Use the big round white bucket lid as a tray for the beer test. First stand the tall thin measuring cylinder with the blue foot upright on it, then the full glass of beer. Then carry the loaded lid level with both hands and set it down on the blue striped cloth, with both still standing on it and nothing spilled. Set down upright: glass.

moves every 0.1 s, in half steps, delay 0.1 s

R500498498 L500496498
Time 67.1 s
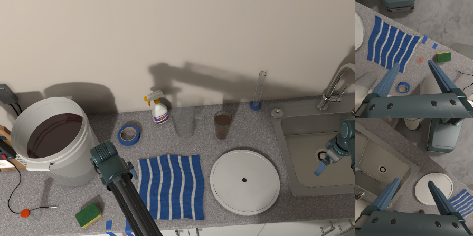C556 R612743355501600500416501446080e611681330 L433744345500600500415500447080e446681323

R497498504502502500500 L506496501502500500500
R495498513504502503500 L515496507504502503500
R487496534507506505500 L533496521509506506500
R478496561513510507500 L555494540516510509500
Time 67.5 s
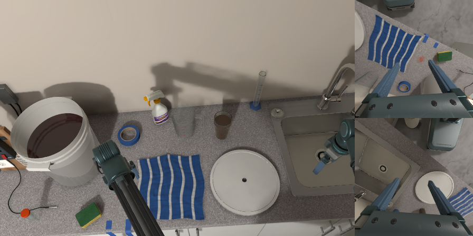C556 R610743359499600503415500448080e611681332 L437743348498600503414500449080e450681324

R472494580518512510500 L573492551520512510500
R468492587520514510500 L580490557522514511500
R468490589520516510500 L582486557524514511500
R468486589520516510500 L582484557524514511500
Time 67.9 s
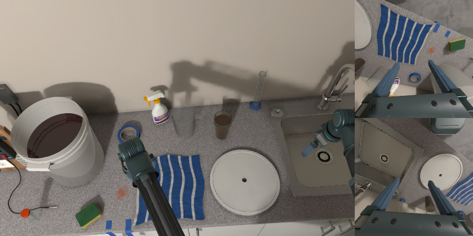C556 R603742378493598517410501457080e608681342 L453742360491598520409500457080e469681324

R468484587520514510500 L580480557524514511500
R468482589521514508500 L582478559524514511500
R470480590523516507500 L582476557525514509500
R470478590523516507500 L582474557525514507500
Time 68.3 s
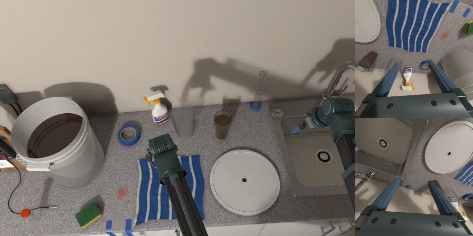C556 R596740398490594533405501468080e604681352 L471738373486592538406499467080e487681325

R468478587521514506500 L582470557525514507500
R470476588521514506500 L582468557525514507500
R472472588523514507500 L584466558527514505500
R470470588524514505500 L585464556527514505500
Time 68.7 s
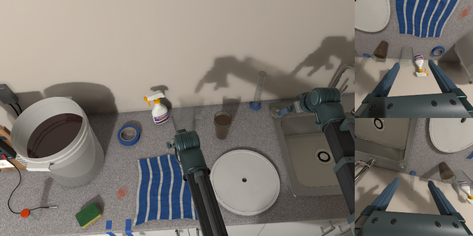C556 R590735418489587548402500478080e599681362 L490732386487582556403500477080e503681327

R470468588524516505500 L585460556525514505500
R470466590524516505500 L585458556526514503500
R470466588522514502500 L585456556526514503500
R473464586522514500500 L585454556526514503500
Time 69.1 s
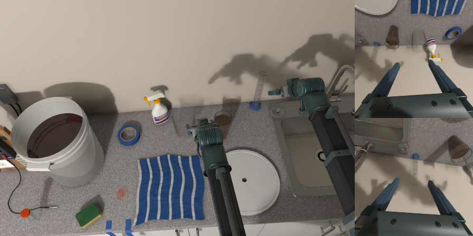C556 R583729438493577563401500490080e591681373 L508724399491569572401500487080e516681329

R474464580522514500500 L577456552524514503500
R478466569518512502500 L569460544522512500500
R482474547514510501500 L549468530516508499500
R489482524 L528478514510504500500
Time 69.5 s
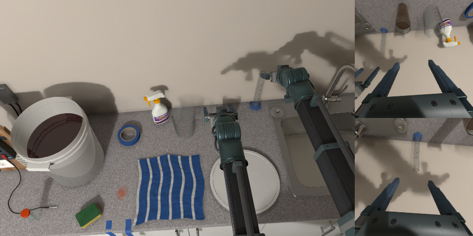C556 R578724453499568573400500499080e584681383 L523717409496557582400500495080e526681333

R496488507504502501500 L512488502
R500492500
hold
hold
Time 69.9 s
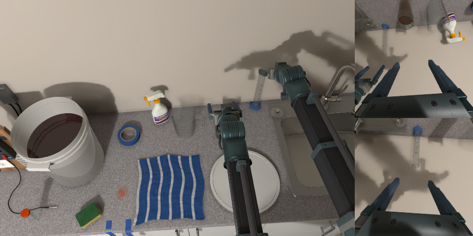C556 R578723455499567574400499500080e583681384 L525716410497556583400500496080e527681333

hold
hold
L499494496
L497494493
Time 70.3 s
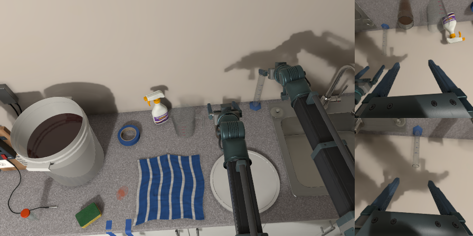C556 R578723455499567574400500500080e583681384 L525716410497556583400500496080e527681333

hold
hold
hold
R499498496 L498498498
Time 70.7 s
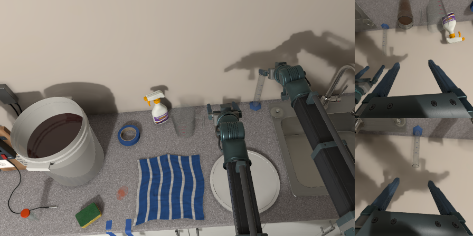C556 R578723455499567574400500500080e583681384 L524716410497556583400500496080e527681332

R499504496e498510502 L499506496e498510502
R498516498e498522502 L499518496e498522500
R498528498e500534502 L500530498e500534500
R500540498e499540504 L500540498e499540504
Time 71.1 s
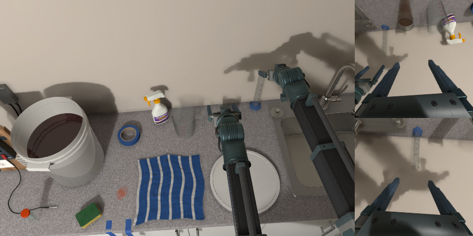C556 R577727455499567574400500500080e583685384 L524720410497556583400500496080e527685333

R501548496e499544506 L501548496e499544504
R501552496e498544508 L499552496e499544506
R499548496e499544506 L499548496e499544504
R498546498e499544504 L498546498e498544502
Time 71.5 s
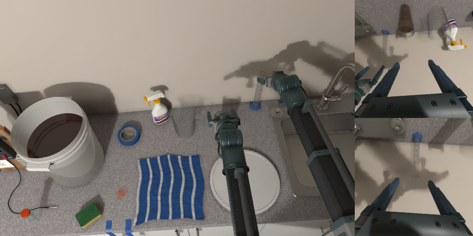C556 R578738455499568573400500500080e583695384 L524731410497557582400500496080e527695333

R498544498e498544502 L499544496e498544502
R498546498e499544504 L499546496e500544502
R499546496e500544502 L501546496e500544502
R501544496e500544502 L500544498e500544502
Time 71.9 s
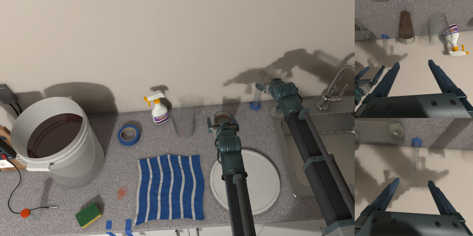C556 R577748455499568573400500500080e583705384 L524741409497557582400500496080e527705333

R501546496e500544502 L498546498e500544502
R498546498e499544504 L498546498e497544504
R498546498e497544504 L499546496e498544502
R498544498e498544502 L499544496e500544500
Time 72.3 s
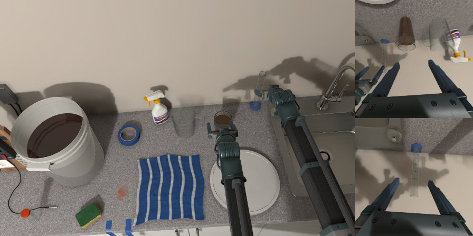C556 R577758455499568573400500500080e583715384 L524751410497557582400500496080e527715333

R501546496e500544502 L501546496e500544502
R501544496e500544502 L500544498e500544502
R500540498e498544500 L500540498e498544500
R498532498e499544496 L498532498e499544496
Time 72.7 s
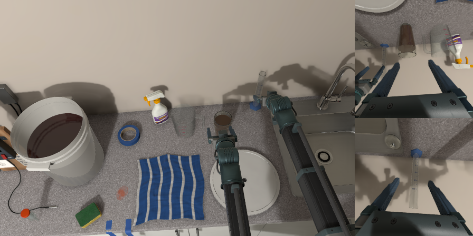C556 R578768455499568573400500500080e583725384 L524761410497557582400500496080e527725333

R499520496e499530496 L499520496e498530498
Re498512500 Le498512500
hold
hold
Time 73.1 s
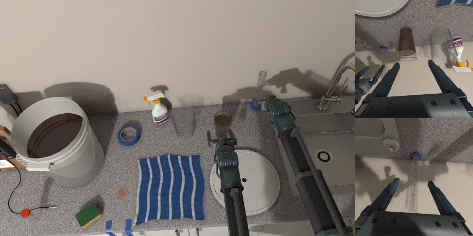C556 R578771454499567574400500500080e583729383 L524764409497556583400500496080e527729332

R498496498
hold
R498496498500500500480
R499496506
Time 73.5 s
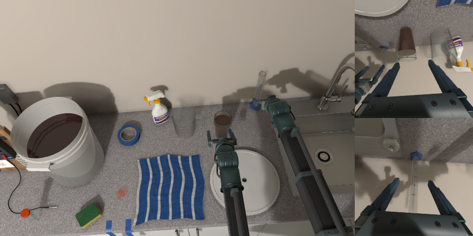C556 R577771454499567574400500500080e583729384 L524764409497556583400500496080e527729332

R498496518
R496496538
R495496554
R496494562502500498500
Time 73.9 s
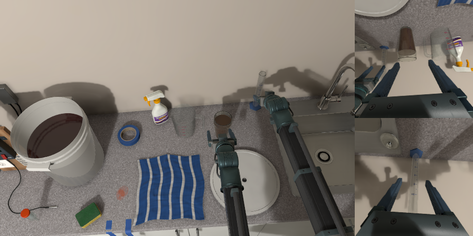C556 R577771463499567574400500500060e582729392 L524764409497556583400500496080e527729332

R496494562
R498494553
R500496543
R501496527
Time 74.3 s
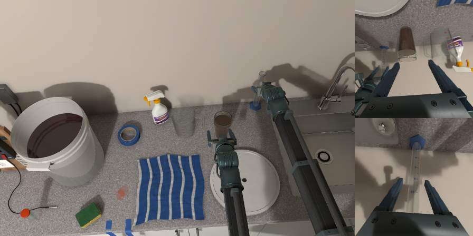C556 R576771475500567574400500500060e582729404 L524764409497556583400500496080e527729332

R500496512
R500494502
R498494498502500500460
R498496498500500500460
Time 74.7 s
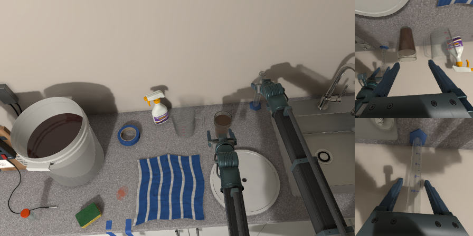C556 R576771477500567574400500500060e582729406 L524764409497556583400500496080e527729332

R498496498500500500460
hold
R499494496502500500460
R501494496502500500460
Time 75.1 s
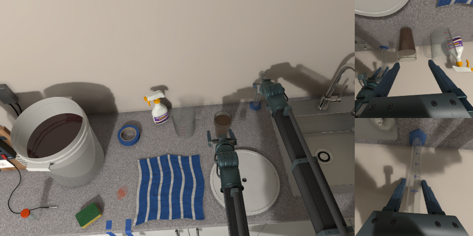C556 R576771477500567574400500500032e582729406 L524764409497556583400500496080e527729332

R500496498500500500490
R498496498500500500490
R498496498500500500490
hold
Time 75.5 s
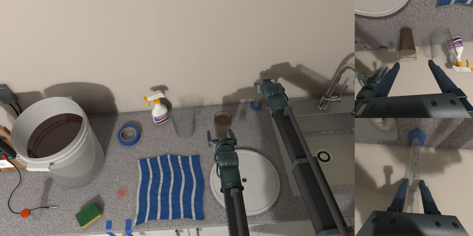C556 R576771477500567574400500500031e582729406 L524764409497556583400500496080e527729332

hold
hold
hold
hold
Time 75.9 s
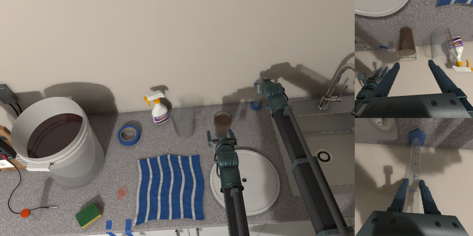C556 R576771477500567574400500500031e582729406 L524764409497556583400500496080e527729332

R499494496
R499488496e500494500 L498488498e498494502
R498472498e500480500 L498474498e498480502
R500458498e500466502 L499460496e500466502
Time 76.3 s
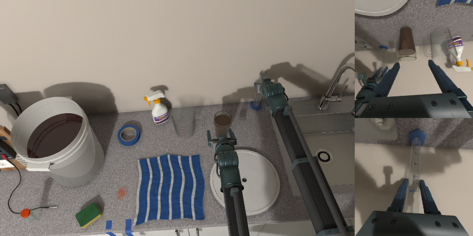C556 R576769477500567574400500500031e582727406 L524762410497556583400500496080e527727332

R501454496e500462500 L501456496e500462500
R499464496e500472500 L501466496e500472502
L500482498
R498492498 L498494498
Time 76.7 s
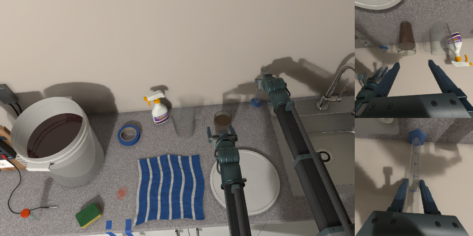C556 R576763477500567574400500500031e582720406 L524756409497556583400500496080e527720332

hold
hold
hold
R500494492500498500500
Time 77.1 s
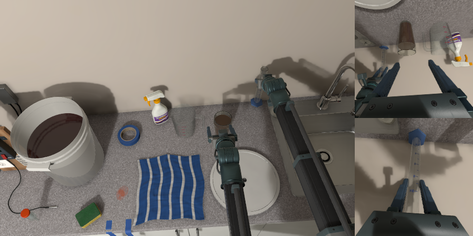C556 R576763477500567574400500500031e582721406 L524756410497556583400500496080e527721332

R498494481500496500500
R496494460500490500500
R494492438500484500500
R494492417500478500500
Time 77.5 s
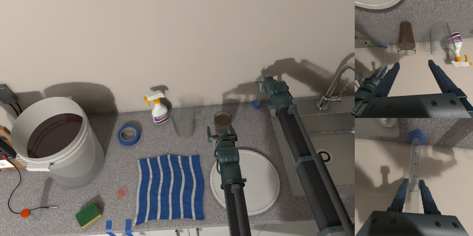C556 R576763470494567574400500492031e584721399 L524756410497556583400500496080e527721332

R491494402500474500500
R490494396500474500500
R490494396500474500500
R490494396500472500500
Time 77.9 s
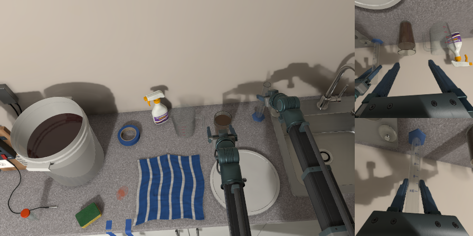C556 R574763448480567572404500473031e590721379 L524756409497556583400500496080e527721332

R490496396500472500500
R490496396500472500500
R493496394500472500500
R493496394500472500500
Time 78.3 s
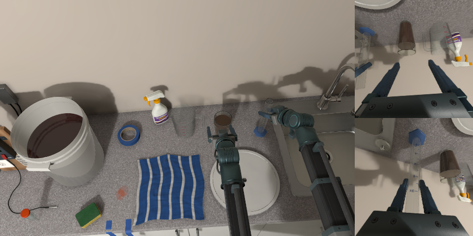C556 R572763426466567566411500454031e597721360 L524756410497556583400500496080e527721332

R491496394500472498500
R490496396500472498500
R491496394500472500500
R491496394500472500500
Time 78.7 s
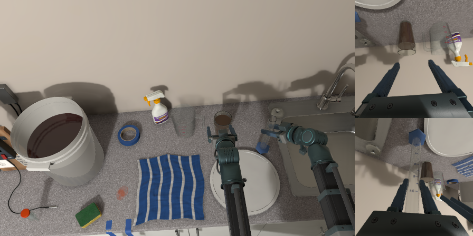C556 R571763403453567557423500436031e602721343 L524756410497556583400500496080e527721333

R493496394500474500500
R494496399500474500500
R492496405500476500500
R493496421500480500500
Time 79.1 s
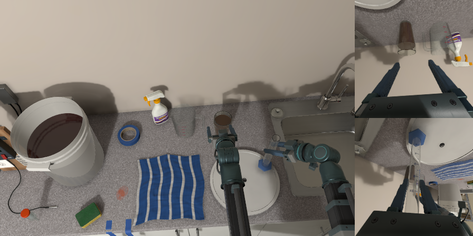C556 R569763382443567547436501423031e606721327 L524756410497556583400500496080e527721333

R496496440500484500500
R499498465500490500500
R499498484
hold
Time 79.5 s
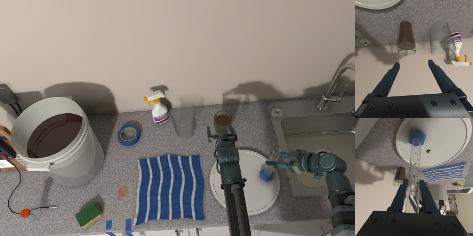C556 R569763374439567543443500418031e607721322 L524756410497556583400500496080e527721333

R499496496
R499496496
hold
hold
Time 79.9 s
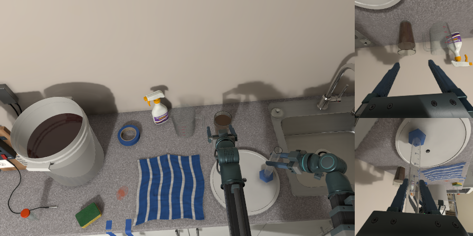C556 R569763373439567543443500418031e607721322 L524756410497556583400500496080e527721333

hold
R499496496
R499496494
hold
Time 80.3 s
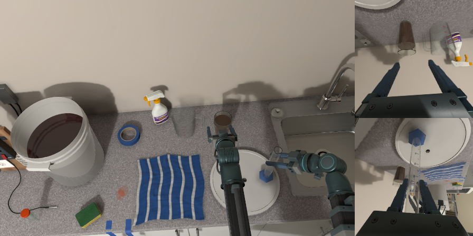C556 R569763373439567543443500418031e607721322 L524756410497556583400500496080e527721333

hold
hold
R501500496 L500500498
R501512496e502516500 L501512496e500516500
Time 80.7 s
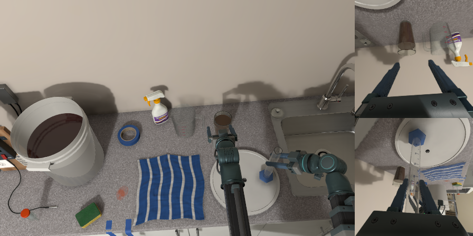C556 R569763373439567543443500418031e607721321 L524756410497556583400500496080e527721333

R498522498e500526500 L501522496e500526498
R498522498e500526502 L498520498e498526500
Re500514500 L498508498e498514500
R501500496 Le498504500
